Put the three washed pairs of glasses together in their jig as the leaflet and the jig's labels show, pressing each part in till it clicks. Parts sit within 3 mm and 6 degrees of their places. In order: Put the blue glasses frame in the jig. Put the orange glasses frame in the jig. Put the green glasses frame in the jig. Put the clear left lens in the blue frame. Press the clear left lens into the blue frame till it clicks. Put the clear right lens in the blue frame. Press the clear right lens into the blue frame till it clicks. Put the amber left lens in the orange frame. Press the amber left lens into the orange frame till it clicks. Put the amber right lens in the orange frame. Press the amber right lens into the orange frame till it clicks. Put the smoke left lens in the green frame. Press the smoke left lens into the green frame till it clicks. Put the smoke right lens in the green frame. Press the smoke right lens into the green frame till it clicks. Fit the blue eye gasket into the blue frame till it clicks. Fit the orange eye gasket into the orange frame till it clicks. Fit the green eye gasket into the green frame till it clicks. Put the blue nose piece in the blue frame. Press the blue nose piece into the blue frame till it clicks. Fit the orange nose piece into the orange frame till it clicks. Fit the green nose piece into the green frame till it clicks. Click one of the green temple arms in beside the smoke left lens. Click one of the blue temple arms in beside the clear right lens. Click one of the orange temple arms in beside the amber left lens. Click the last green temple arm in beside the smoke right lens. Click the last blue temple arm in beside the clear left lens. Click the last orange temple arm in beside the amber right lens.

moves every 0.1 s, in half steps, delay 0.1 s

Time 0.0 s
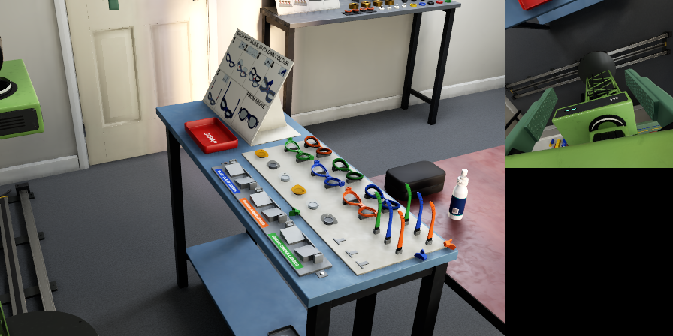C529 R410587613500600500538500407104e343435585

hold
B500496497
B500485489
B500470478
B500457469
B501449464
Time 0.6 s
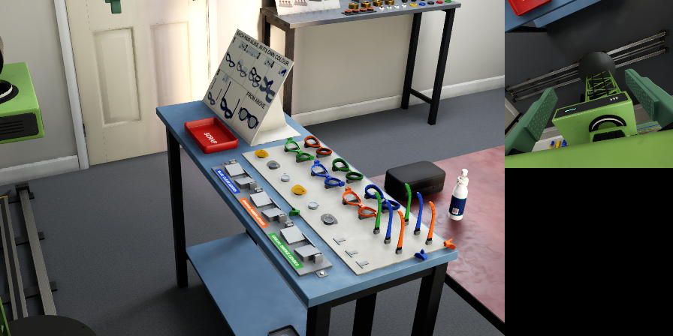C529 R416587601500600500533500406104e346435579

B503446462
B504449464
B505457469
B504469477
B502483487
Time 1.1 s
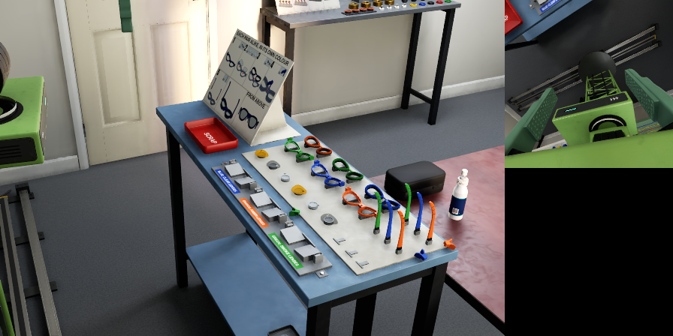C529 R432587563500600500520500402104e360435548

hold
hold
hold
hold
hold
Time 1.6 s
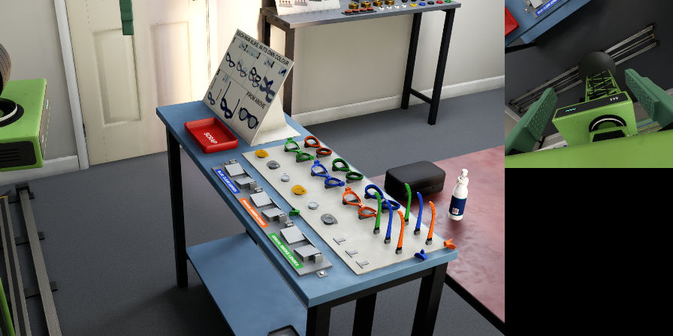C529 R432587561500600500520500402104e360435547

hold
hold
hold
R500502500
R500510500e500510500
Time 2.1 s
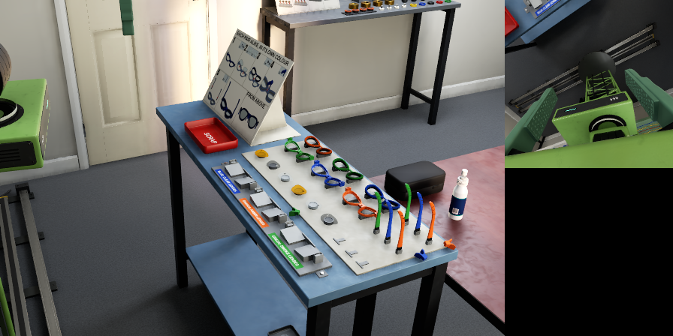C529 R432588561500600500520500402104e360435547

R500522500e498522500
R500532500e498534499
R500540500e500540500
R500548500e507542502
R500550500e511542502
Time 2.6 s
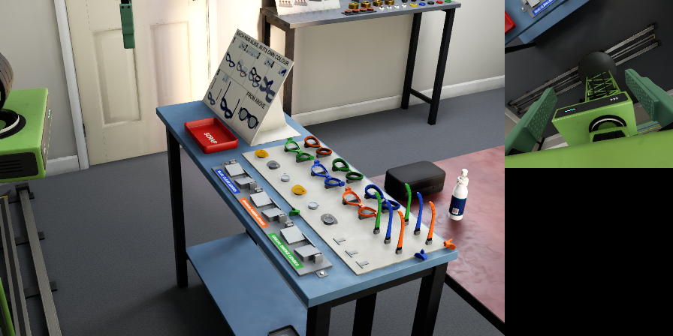C529 R432597561500600500520500402104e361443547

R500546500e506540501
R500542500e502540500
R500540500e500540500
R500538500e498540499
R500540500e500540500
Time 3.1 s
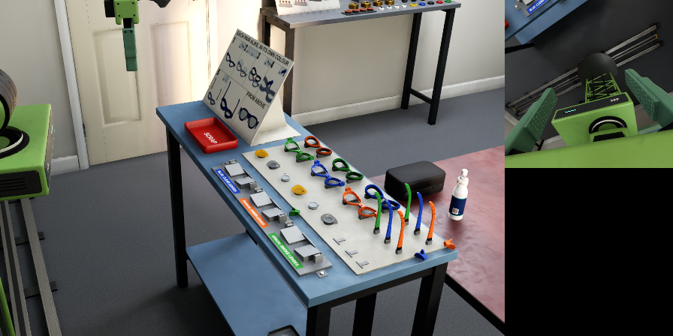C529 R432609561500600500520500402104e362454547

R500538500e498540500
R500540500e500540500
R500538500e498540500
R500540500e498540500
R500540500e498542500
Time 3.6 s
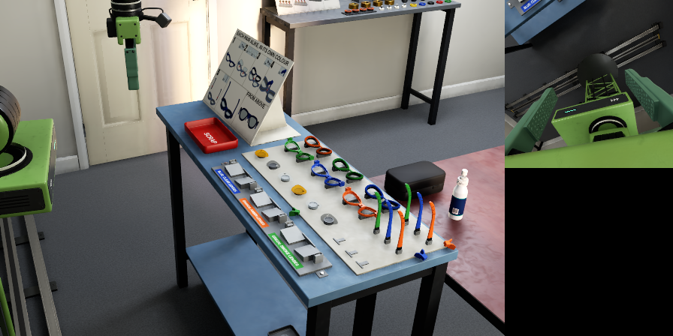C529 R432620561500600500520500402104e362465547

R500542500e500542500
R500540500e498542500
R500542500e500542500
R500540500e500542500
R500540500e500540500
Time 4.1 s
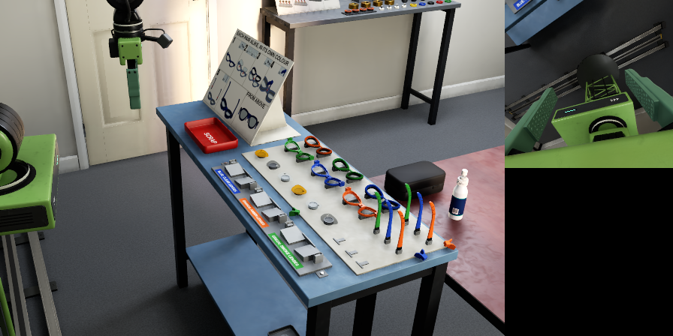C529 R432631561500600500520500402104e362477547

R500536500e496540499
R500528500e487540497
R500518500e487528497
R500506500
hold
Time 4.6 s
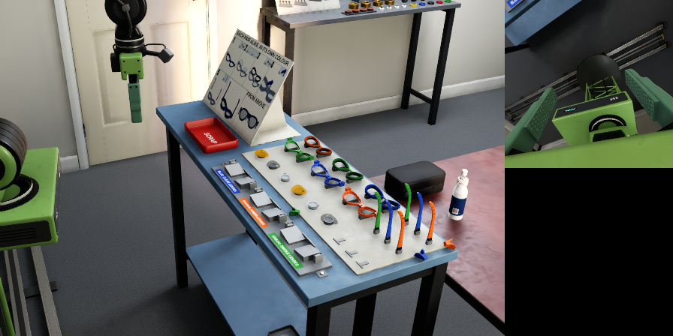C529 R432637561500600500520500402104e360485547

hold
hold
hold
R514508507500506500460
R529518516500514502460
R549528525499518504460
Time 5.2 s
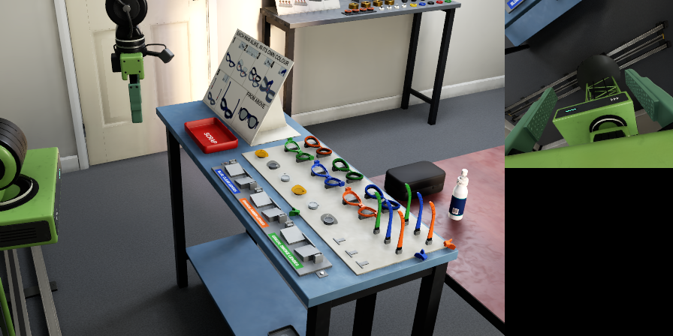C529 R433638562500600500518500402104e362485547

R563534532499518502460
R578542541500520502500
R585546545501524504500
R589548546501526504500
R589548546500526502500
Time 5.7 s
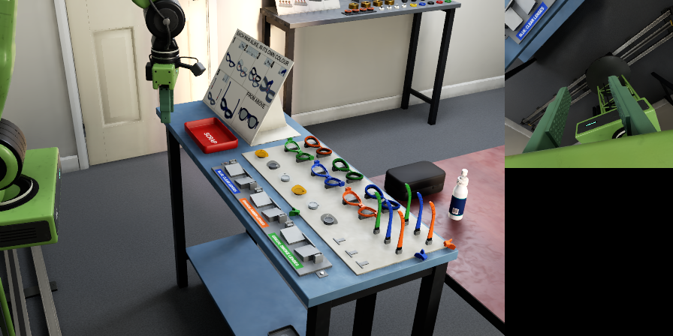C529 R453649572496600500496500400056e396491557

R587548545500526502500
R587548547501528504500
R589550546503530503500
R589550546502530501500
R587548547502530501500
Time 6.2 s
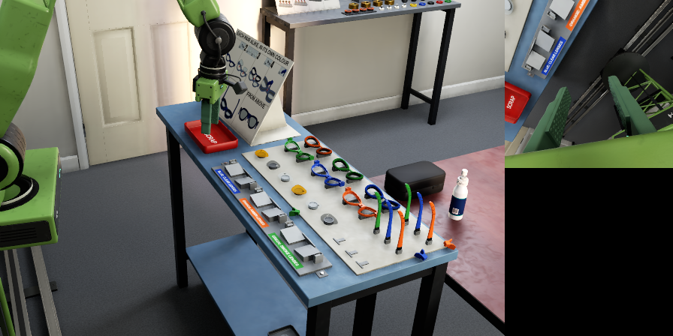C529 R477662585492600502470500405056e425503567

R588548549503530503500
R589548546503532503500
R589550546503532503500
R587548547502530501500
R589548546502530501500
